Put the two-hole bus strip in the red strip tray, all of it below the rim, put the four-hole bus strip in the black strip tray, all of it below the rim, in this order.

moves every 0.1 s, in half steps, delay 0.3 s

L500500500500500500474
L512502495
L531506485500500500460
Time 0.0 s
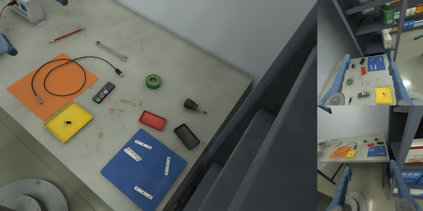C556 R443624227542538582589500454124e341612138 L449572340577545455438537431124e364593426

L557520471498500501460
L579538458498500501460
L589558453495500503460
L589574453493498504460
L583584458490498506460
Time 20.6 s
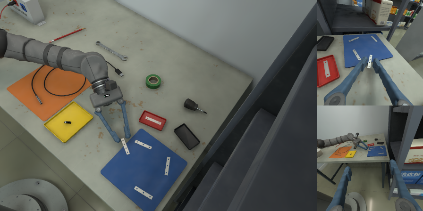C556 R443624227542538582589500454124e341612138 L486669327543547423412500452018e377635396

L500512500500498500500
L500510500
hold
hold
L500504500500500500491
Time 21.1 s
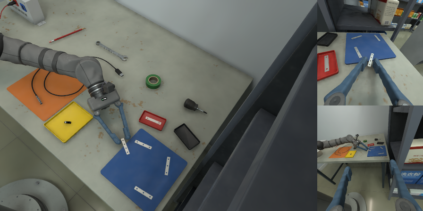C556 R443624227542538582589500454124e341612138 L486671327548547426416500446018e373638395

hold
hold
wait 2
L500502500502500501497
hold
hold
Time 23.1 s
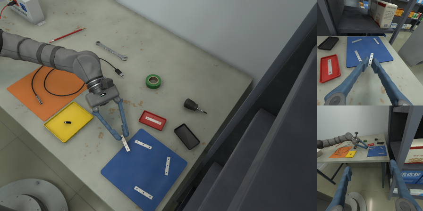C556 R443624227542538582589500454124e341612138 L486665327548547426416500446009e374636397

L515492504500498500500
L533486509502496501500
L557484513503492503500
L574486517507488506500
L586490520508484508500
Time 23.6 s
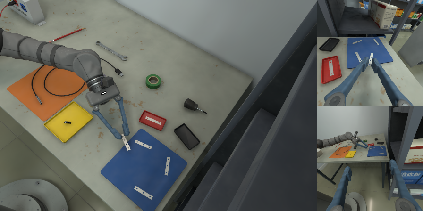C556 R443624227542538582589500454124e341612138 L487663327548547426416500445009e374635397

L590492521508480508500
L588496521508480508500
L590496521509480506500
L590498521511480507500
L590500521511480507500e567474457
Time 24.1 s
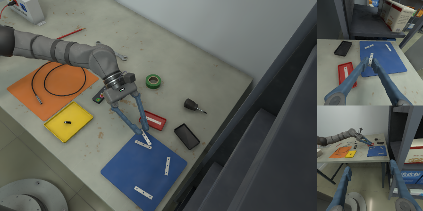C556 R443624227542538582589500454124e341612138 L503661331553553433422499437009e386631394

L587504523510480509500
L588506521510480509500
L584510520509482506500
L576512518507484504500
L558516515505490503500
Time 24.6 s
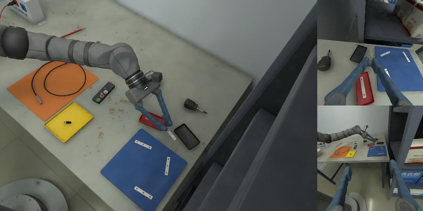C556 R443624227542538582589500454124e341612138 L523661336558560445432499427009e401625386

L539518510504494501500
L519514505
hold
hold
L500500500502498501500
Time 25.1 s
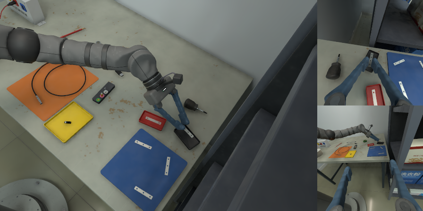C556 R443624227542538582589500454124e341612138 L536664339560564452438499422009e413618375

L500502500
hold
hold
L500502500497500497500
L502506499495500495500
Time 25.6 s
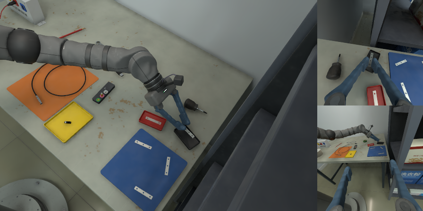C556 R443624227542538582589500454124e341612138 L537665339561564453439501421009e414618374

L503512497492502492500
L503516497490502489500
L503518497492500490500
L502518499494500490500
L502516501
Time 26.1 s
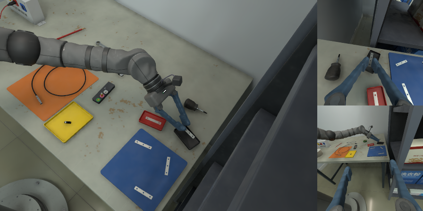C556 R443624227542538582589500454124e341612138 L537666339562561451438500421009e413619374

L500514500
L500508500
hold
hold
L500502500500500500505
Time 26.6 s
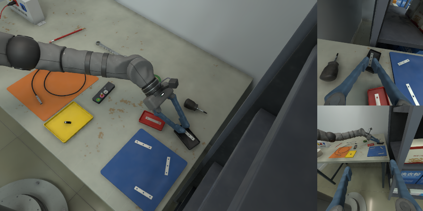C556 R443624227542538582589500454124e341612138 L537669338565556449438500422009e412622372

hold
hold
hold
hold
hold
hold
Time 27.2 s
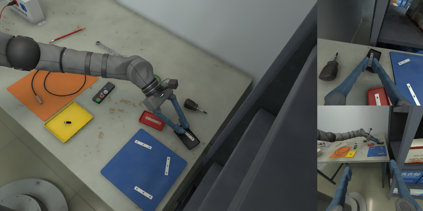C556 R443624227542538582589500454124e341612138 L537670338565556449438500422009e412622371

hold
L496480499
L485458500
L465434501
L439424503500500500537e442518572
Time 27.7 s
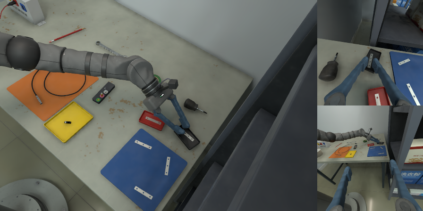C556 R443624227542538582589500454124e341612138 L537670338565556449438500422014e412622371

L417424501
L404428502498500499540
L396436502498502501540
L394442502498502501540
L397450500498502501540
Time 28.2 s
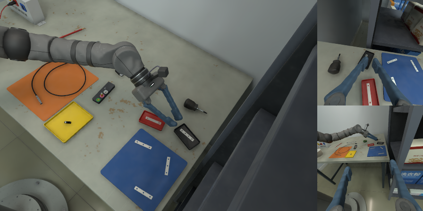C556 R443624227542538582589500454124e341612138 L529657339566556450439501421014e403625383

L405460500500502500540
L425472501500502500540e447500538
L448480501499502502540
L473490501498502501535
hold
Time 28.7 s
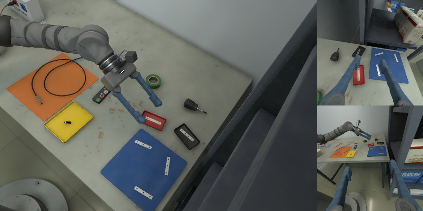C556 R443624227542537582589500454124e341612138 L505644339566556450439501421075e387626399

L496500499
hold
hold
L500500500
hold
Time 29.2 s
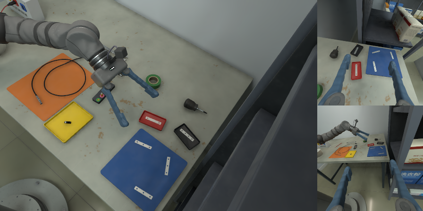C556 R443624227542538582589500454124e341612138 L500642339565556449438500421124e382626402

hold
hold
hold
hold
hold
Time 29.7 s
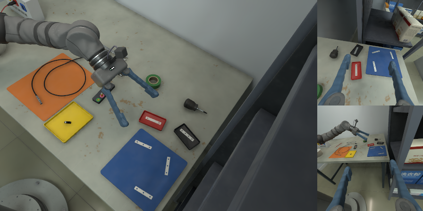C556 R443624227542538582589500454124e341612138 L500642339565556449438500421124e382626402

done
